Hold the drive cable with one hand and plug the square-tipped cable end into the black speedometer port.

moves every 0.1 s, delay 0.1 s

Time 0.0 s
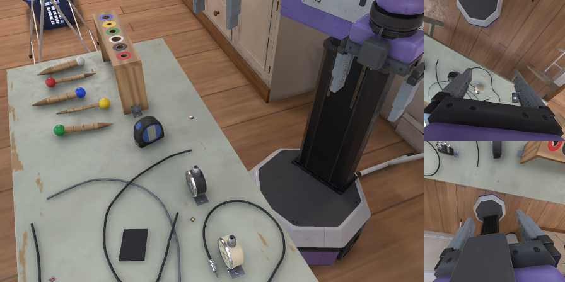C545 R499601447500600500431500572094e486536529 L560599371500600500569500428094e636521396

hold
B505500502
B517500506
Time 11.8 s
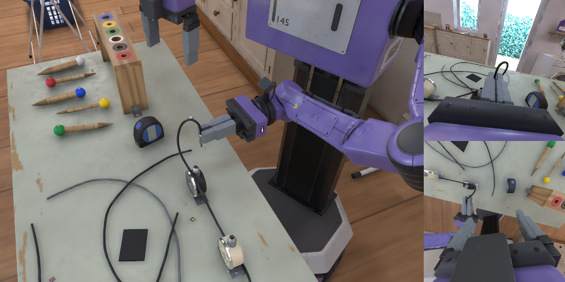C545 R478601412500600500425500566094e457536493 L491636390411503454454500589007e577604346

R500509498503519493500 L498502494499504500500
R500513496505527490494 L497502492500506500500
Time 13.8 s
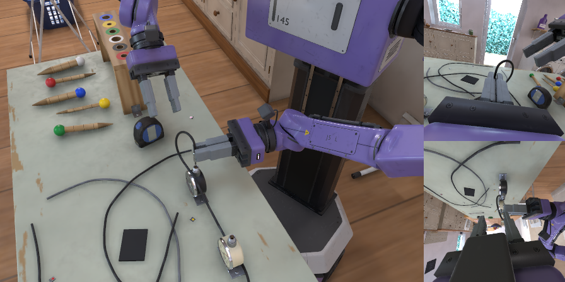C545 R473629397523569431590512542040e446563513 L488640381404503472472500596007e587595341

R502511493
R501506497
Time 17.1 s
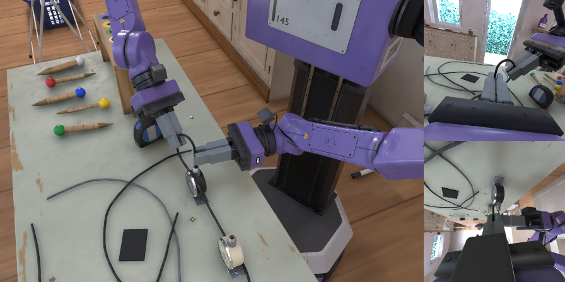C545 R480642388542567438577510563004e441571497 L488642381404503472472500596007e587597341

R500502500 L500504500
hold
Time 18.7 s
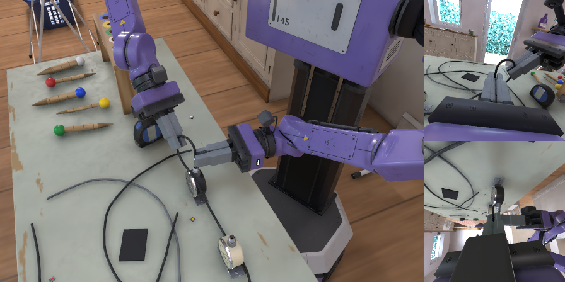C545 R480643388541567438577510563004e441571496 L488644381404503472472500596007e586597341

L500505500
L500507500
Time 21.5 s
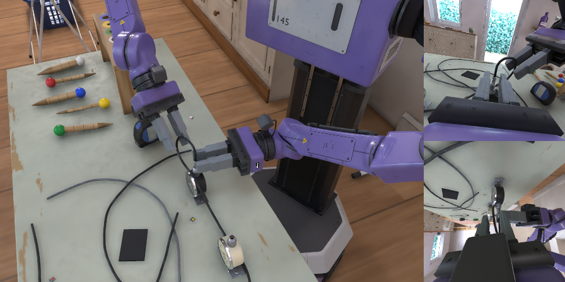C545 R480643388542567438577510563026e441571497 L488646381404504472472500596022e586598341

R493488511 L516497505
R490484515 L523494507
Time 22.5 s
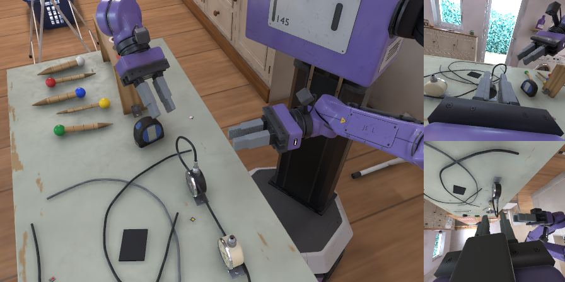C545 R472630400541567438577511563026e445573515 L507634386404504473473500596022e600595338

hold
R500500500
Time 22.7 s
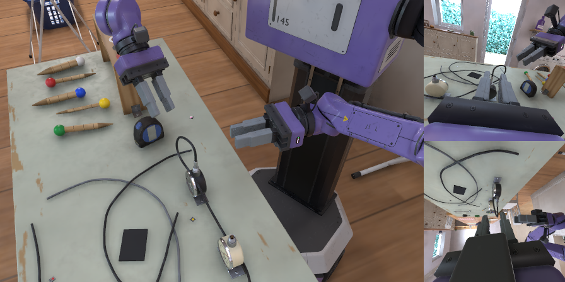C545 R472630400541567438577510563026e445573516 L508633386404504472472500596022e601594338

hold
hold
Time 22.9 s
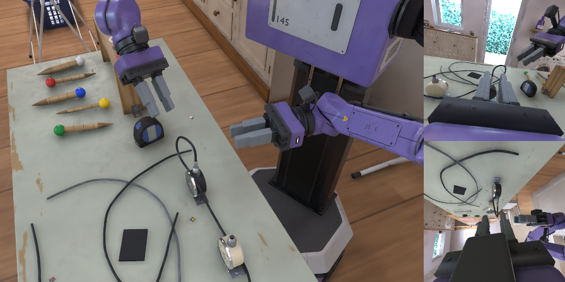C545 R472630400542567438577510563026e445573516 L508633386404504472472500596022e601594338

hold
hold
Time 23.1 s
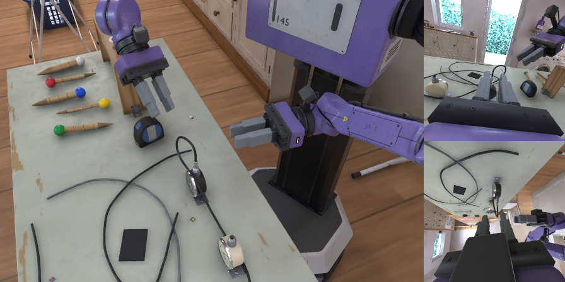C545 R472630400542567438577510563026e445573516 L508633386404504472472500596022e601594338

hold
hold
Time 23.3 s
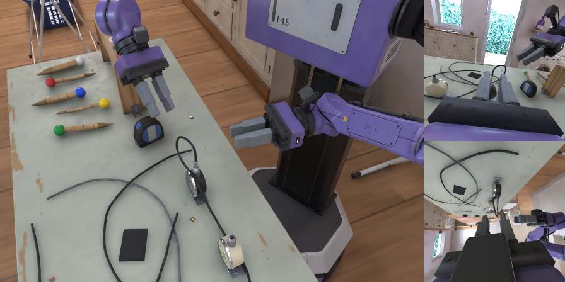C545 R472630400542567438577510563026e445573516 L508633386404504472472500596022e601594338

done
